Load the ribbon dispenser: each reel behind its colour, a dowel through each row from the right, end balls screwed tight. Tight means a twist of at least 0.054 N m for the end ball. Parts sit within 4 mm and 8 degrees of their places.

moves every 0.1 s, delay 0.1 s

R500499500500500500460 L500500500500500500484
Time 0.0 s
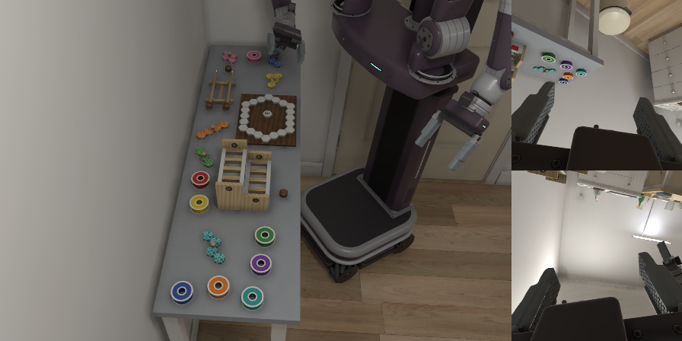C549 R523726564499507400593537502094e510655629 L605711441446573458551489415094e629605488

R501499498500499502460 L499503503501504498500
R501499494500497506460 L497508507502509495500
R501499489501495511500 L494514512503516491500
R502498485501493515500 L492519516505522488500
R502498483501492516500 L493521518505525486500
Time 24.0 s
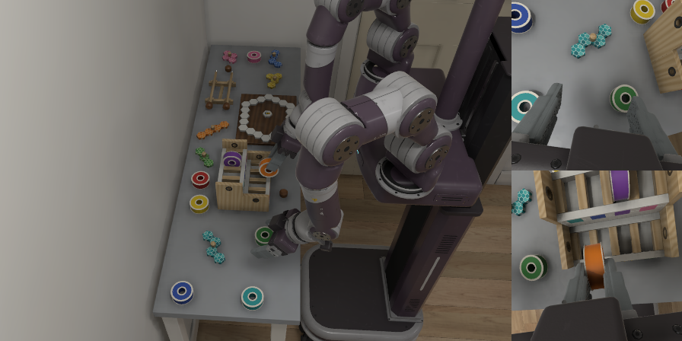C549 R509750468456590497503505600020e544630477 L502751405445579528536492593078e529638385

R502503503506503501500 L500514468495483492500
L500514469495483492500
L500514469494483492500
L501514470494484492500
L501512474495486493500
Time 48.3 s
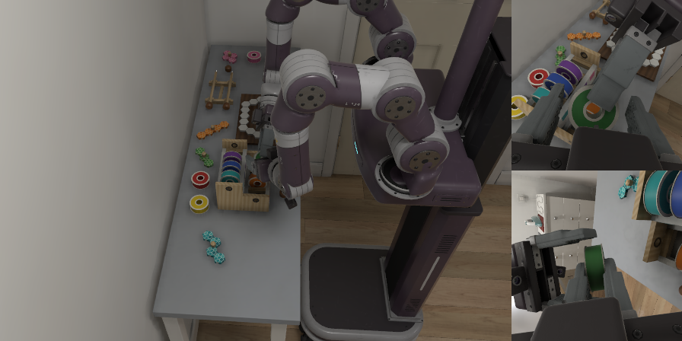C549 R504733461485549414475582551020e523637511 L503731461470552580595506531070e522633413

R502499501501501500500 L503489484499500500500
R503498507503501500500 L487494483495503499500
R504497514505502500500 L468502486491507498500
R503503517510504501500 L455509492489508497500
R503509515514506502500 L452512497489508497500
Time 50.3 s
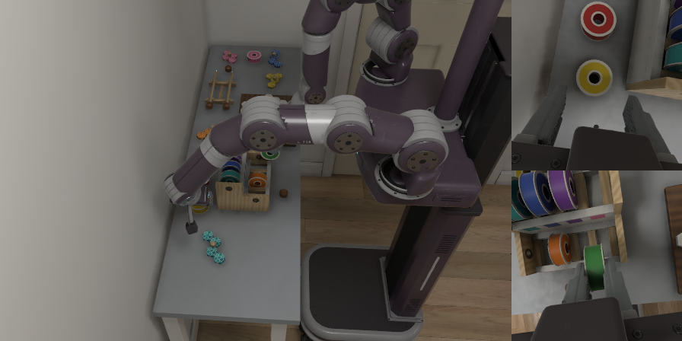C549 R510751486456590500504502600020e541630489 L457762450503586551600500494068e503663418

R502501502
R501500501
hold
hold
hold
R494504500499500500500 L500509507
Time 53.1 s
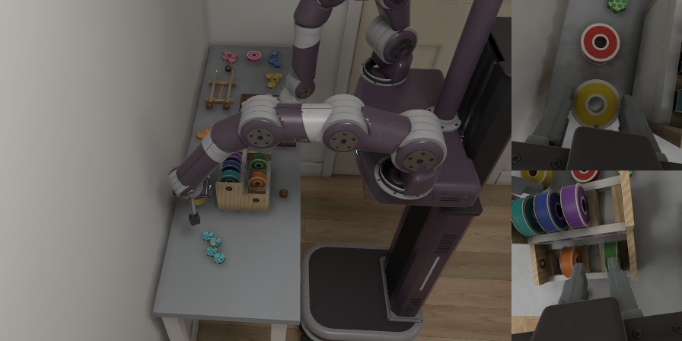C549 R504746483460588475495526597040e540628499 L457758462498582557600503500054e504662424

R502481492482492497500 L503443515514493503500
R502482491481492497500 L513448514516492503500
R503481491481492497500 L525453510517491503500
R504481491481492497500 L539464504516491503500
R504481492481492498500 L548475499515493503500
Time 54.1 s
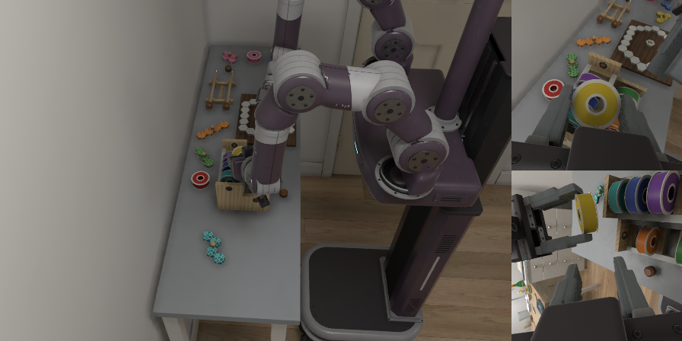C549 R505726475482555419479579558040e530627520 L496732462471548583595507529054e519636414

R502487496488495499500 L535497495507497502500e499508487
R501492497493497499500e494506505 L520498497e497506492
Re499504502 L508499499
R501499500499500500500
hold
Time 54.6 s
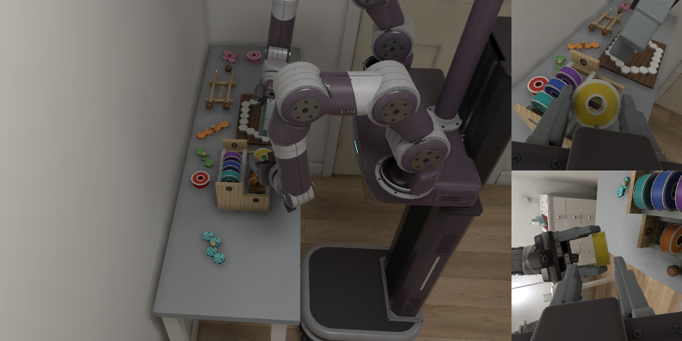C549 R505724474486548414478583550040e529629522 L503731461469544584595507531054e520638411

L501499500
R501500500
hold
R501500499
hold
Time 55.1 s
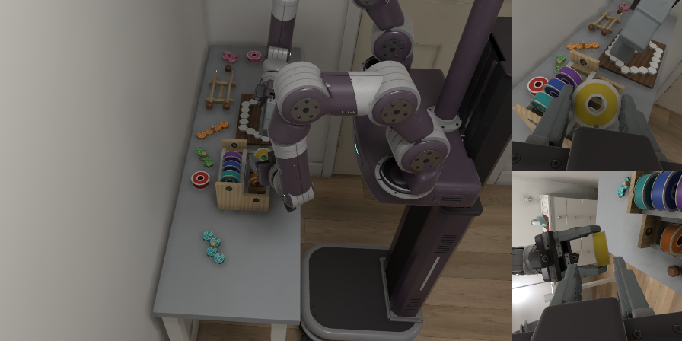C549 R505724474485548413478584550040e529629522 L503731461469544584595507531054e519638411

hold
hold
R500506494500500501500
R499513486501499501500
R498517478
R497518475501500501500
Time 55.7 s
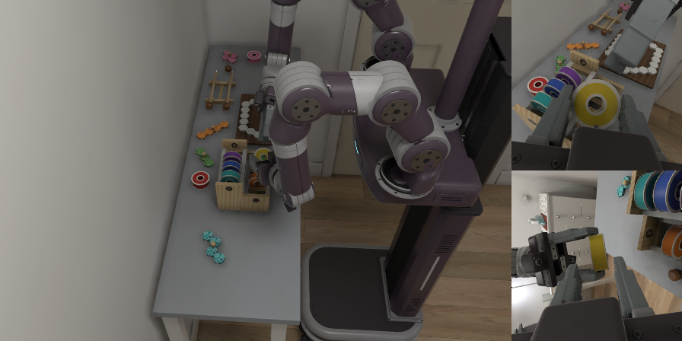C549 R505730467486549414476583550040e526633518 L503731461469544584595507531054e520638411

R498514479
R499508487500501501460
R500503493
R500501497
L501498501501500500500
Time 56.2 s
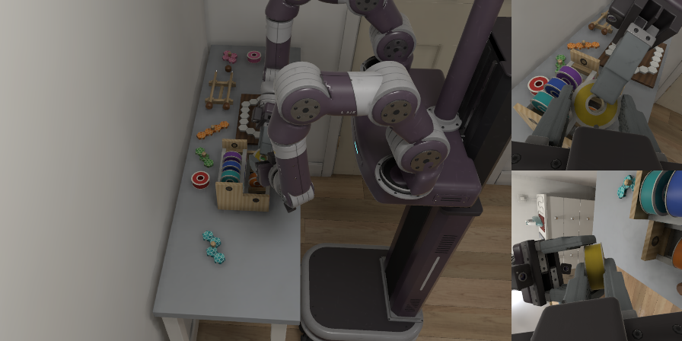C549 R504733462485548414476583550020e523637512 L503732461469544584595507531054e520638411

hold
hold
L502498501501500500519
hold
hold
hold
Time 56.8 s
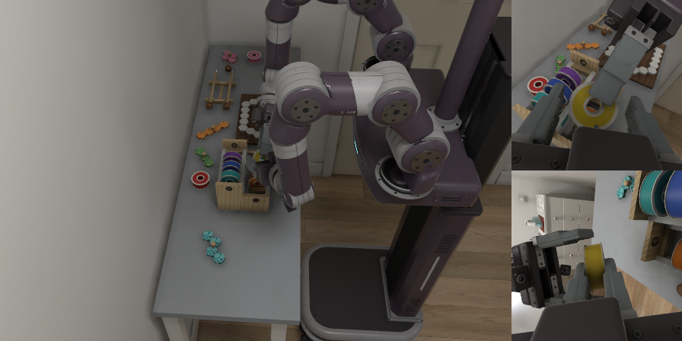C549 R504733462485549414476583551020e523637512 L503731461469544584595507531073e519638411

R501498501 L501499498
R503497507502501500500 L505494489500500499500
R504498512506502501500 L508489481500499498500
R505503512511504502500 L508488480501497492500
R504508509514506502500 L506490485503496486500
R504511507516507502500 L503494492503495482500
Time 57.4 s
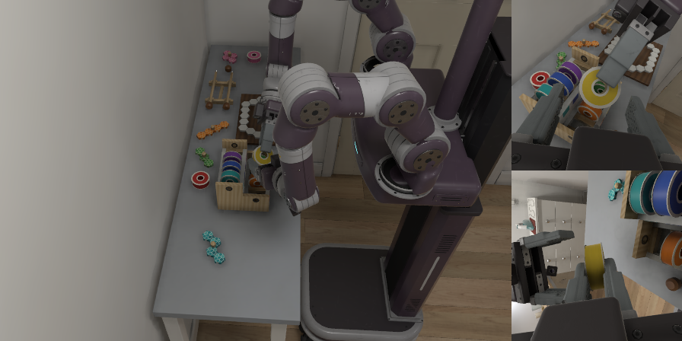C549 R505734466480557420477576560020e527632512 L505728454470545584594499534073e523633403

R504513507518507502500 L500496497503495481500
R504512508518508502500 L500498499503495482500
R504512508517508502500 L501498500503494482500
R505511508517507502500 L501498500503494482500
R505511508517507502500 L500498500503494482500
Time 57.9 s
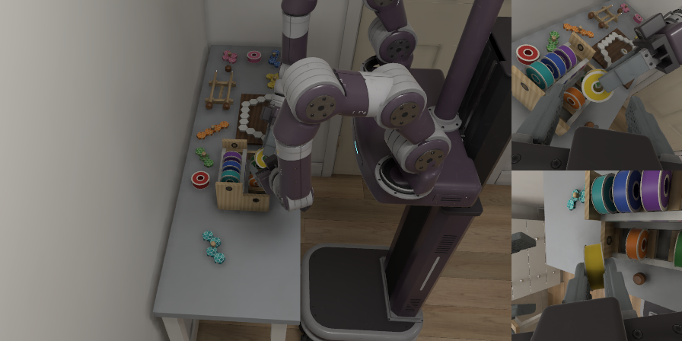C549 R506741470469577445484553583020e534627502 L505726452478549584584466542073e523630403

R505511508517508502500 L500498500503495483500
R504510508518508503500 L500497500503495483500
R505510508518508503500 L500497500503494482500
R505510508517507502500 L501498500503494482500
R505510509517507502500 L501498501503494482500
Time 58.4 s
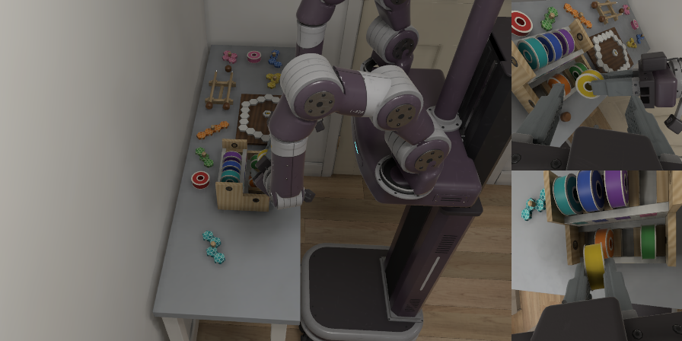C549 R509748475459589478496522597020e541628491 L505725452486551585561436548073e522629404

R505509509517507502500 L500498501503494482500
R505507508515506502500 L499497500503495482500
R504505506511505502500 L500497500503495483500
R502503503506503501500 L501497501503495486500
R501500501502501501500 L501498501502496489500
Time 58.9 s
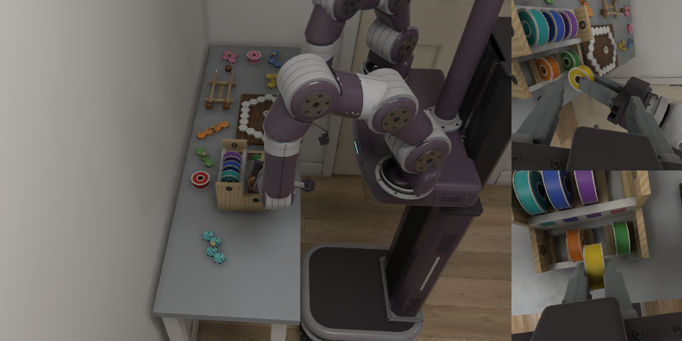C549 R510751478456590502505501600020e542630480 L505724452493549587535420549073e521629403

R501499501 L501499501501498494500
L501499501
hold
hold
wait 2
R500498501 L502499502
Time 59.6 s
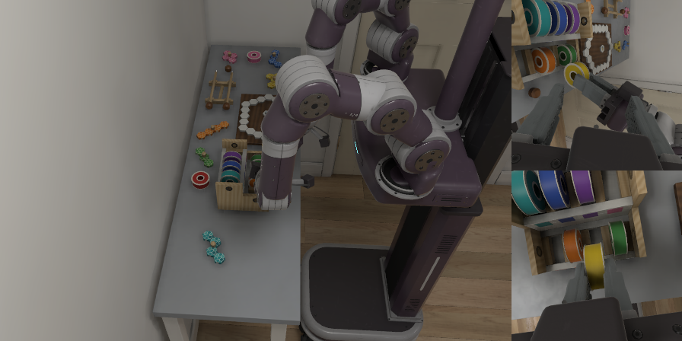C549 R510751478456590502505500600020e542631480 L504724452494548587528417548073e520629403

hold
hold
hold
R493505501
R486510501
R483517502
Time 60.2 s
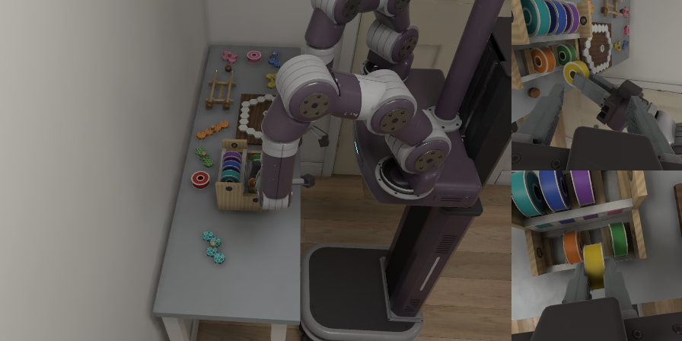C549 R507753478456590502505500600020e540633480 L505724452494549587528417548073e521629403

R484521502
R489521501
R494518501
R498514501
R501510501
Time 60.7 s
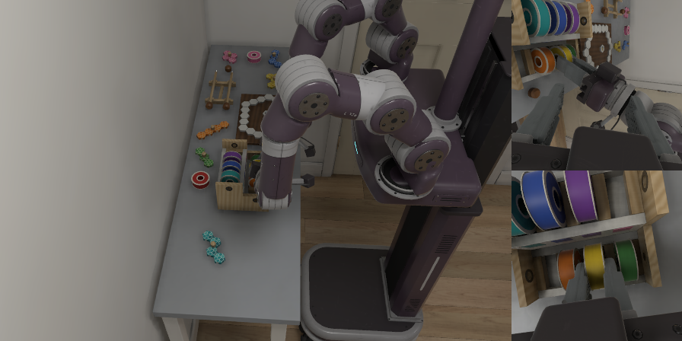C549 R501763478456590503505500600020e533643480 L505724452494549587528417548073e521629403

R501505501
R501502500500500500514
R501501500500500500507
hold
R501499501
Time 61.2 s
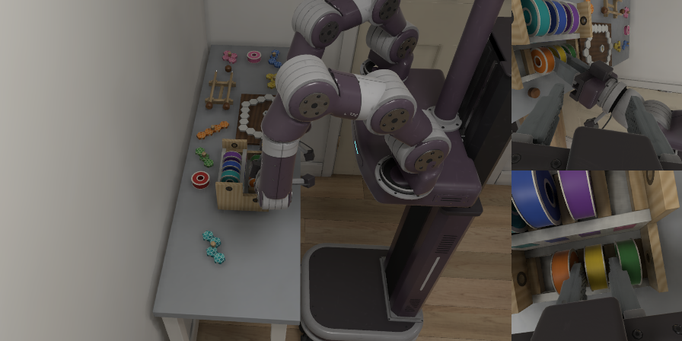C549 R501766478456590503505500600027e533645479 L505724452494549587528417548073e521629403

hold
hold
R501497501
R503486500
R503474500500499500500
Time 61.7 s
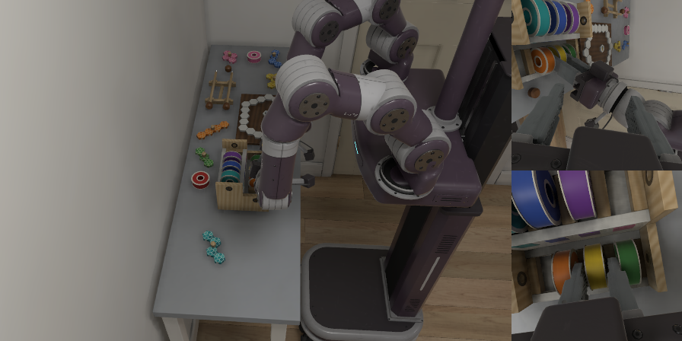C549 R501763478456590502505500600027e534642480 L505724452494548587528417548073e521629403

R493466501500493500500
R481465501499486501500
R472469501499482501500
R470475501499481501540
R468478500499480501540
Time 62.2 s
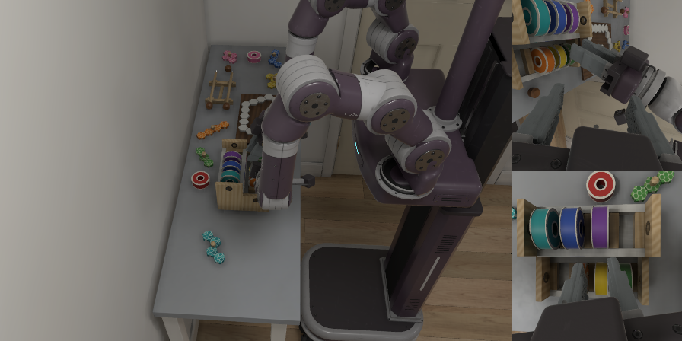C549 R491747478456589490481501598038e536629491 L505724452494548587528417548073e521629403

R469481501499480501530 L501499502
R470483502499480501500 L502499510
R472487502499481501500 L502499521
R475492503499481501500 L502499532
R477496503499480501500 L502499539500500500466
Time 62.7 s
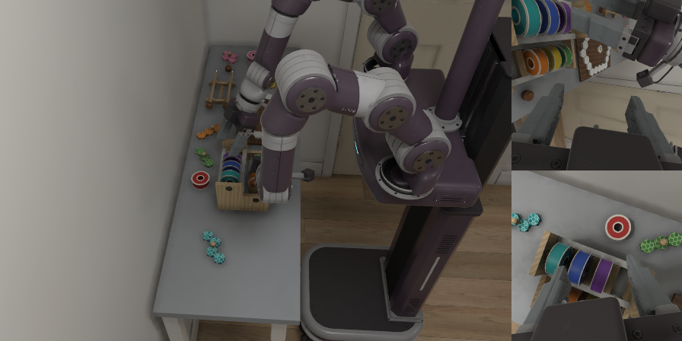C549 R475740479461588474448502585068e528626500 L505724460494549587527417548073e520629410

R480500504499480501500 L503499536
R482504504499480502500 L503499527
R484508504499480502500 L502499515
R485512504499480501500
R487516506500480501500
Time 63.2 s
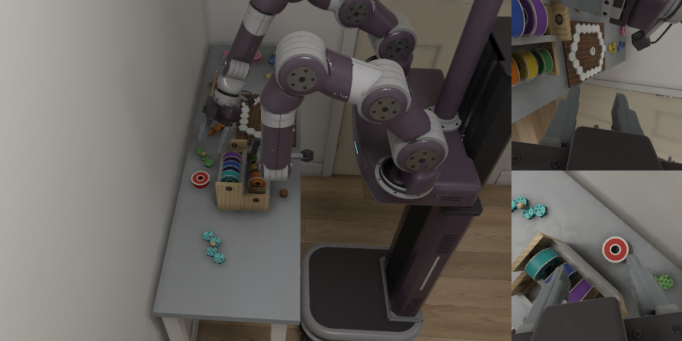C549 R465743481472587460421502561068e518634507 L506724472494549587528417548039e520629420

R489520507500480502500
R492523507499481502500
R492525508499481502500
R492525508499481501500
R493525507499482501500
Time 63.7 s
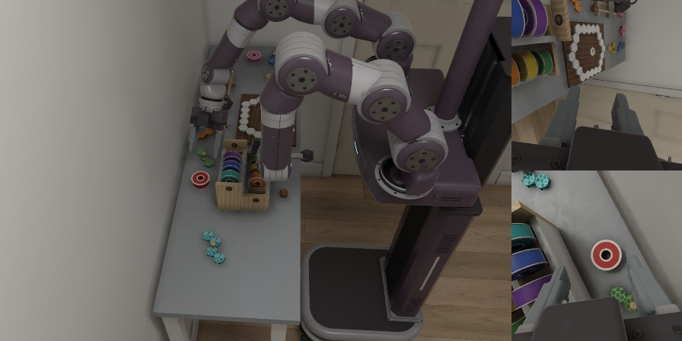C549 R460756485487586451404501529068e510651513 L506724472494548587528417548039e520629420

R495521507499485502500
R497516505500488502500
R498508503500493501500
hold
hold
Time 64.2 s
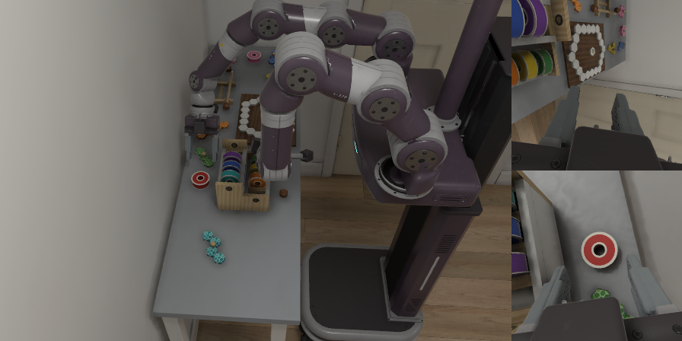C549 R458764488495586449401500511068e507663515 L505724472494548587528417548039e520629420

hold
hold
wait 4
R500509493
R498519487
R498528483 L500499499
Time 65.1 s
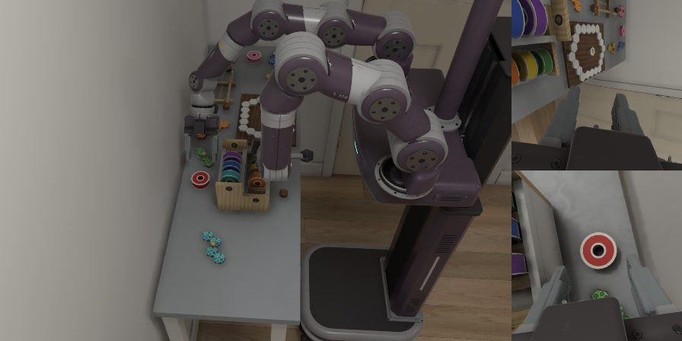C549 R457766486495586449401500511068e507667513 L506724472494548587528417548039e520629420

R498530482500501501500
R499524485 L501499500
R500515490500501501460
R500507496500500501460
R501503498500500500460
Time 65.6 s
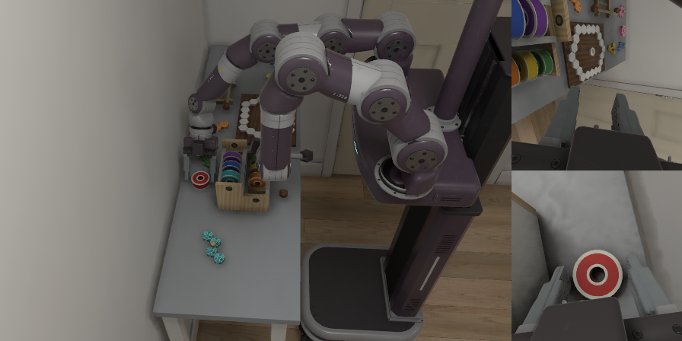C549 R456778479494586449401500511054e506677509 L505724472494548587528417548039e520629420

R500501499500500500490
R501501499500500500490
R501501500500500500490
R501499500
R502489500
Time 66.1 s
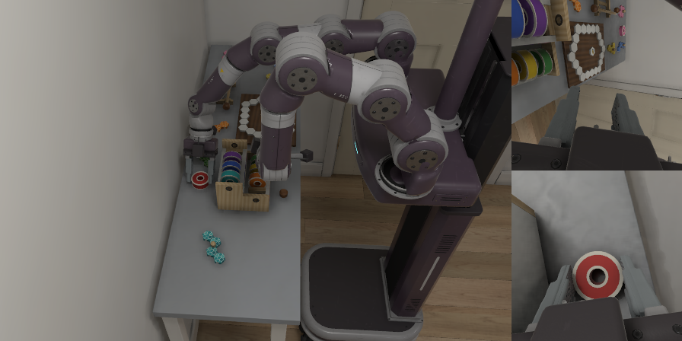C549 R456778479494586449401500511054e506678509 L505724472494548587528417548039e520629420

R503476500499500501500
R505460500497502502500
R510451500494503502500
R515447500491504503500
R518447501489505504500
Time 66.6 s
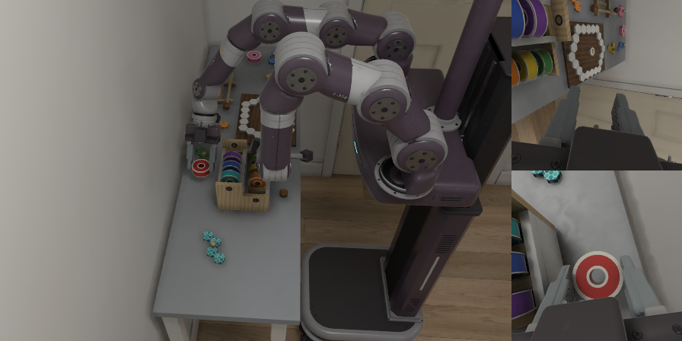C549 R459758479488581443401497516054e509656511 L505724472494548587528417548039e520629420

R522449502487506504500
R527453503486506504500
R535460504486506505500
R542467506486506505500
R546478508487506505500
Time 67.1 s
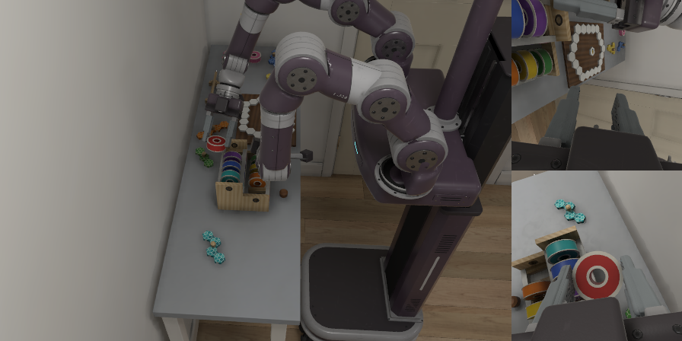C549 R475736480474565428405493529054e518636519 L505724472494548587528417548039e520629420

R549486509487506505500
R550492510488505505500
R549494510489505504500e502508528 Le501500500
R542496508490504504500
R531497506492503503500
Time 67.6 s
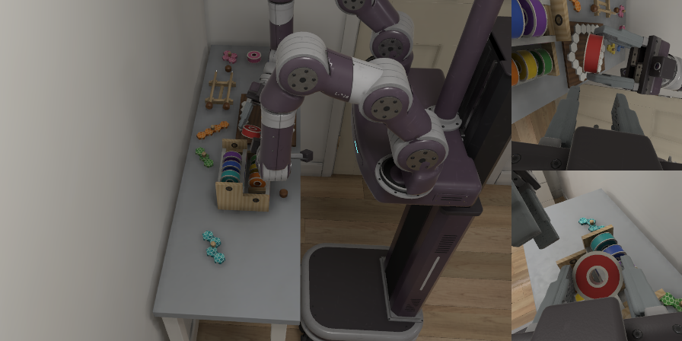C549 R501732485461545420409493541054e522636531 L505724472494548587528417548039e520629420

R518498503
hold
hold
hold
hold
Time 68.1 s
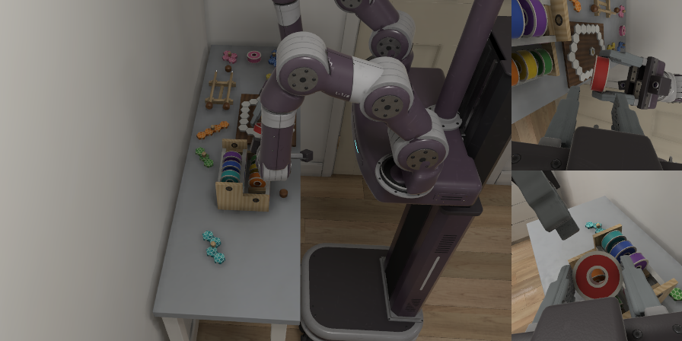C549 R504731486460543419409493541054e523638535 L505724472494548587528417548039e520629420

hold
R502499499
hold
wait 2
L500503508500501500500
L498507517
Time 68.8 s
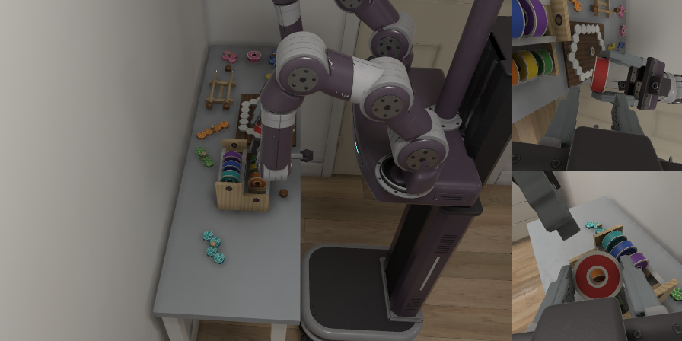C549 R504731486460543419409493541054e522638534 L505725473495548587528417548039e519629421

L498510524
L498511525
L499510520
L500507513500500501460
L501503507
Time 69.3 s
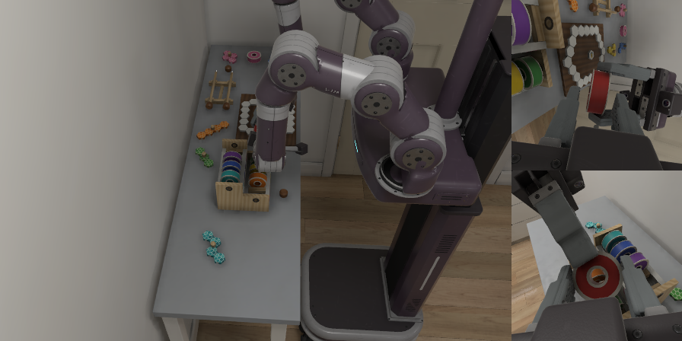C549 R504731486460543419409493541054e522638534 L504730484496548587528417548038e517635430

L501501503
hold
hold
hold
R502499499499500500520
hold
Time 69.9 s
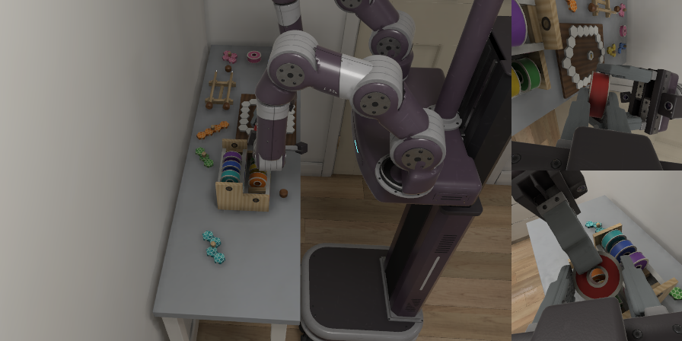C549 R504732486460543419409493541056e522638535 L504730485495548587529417547019e517635431

hold
R501499499
R501498501500500500504 L501499498
R506494511 L502498492498499500500
R510491523501502500500 L502497485495498501500
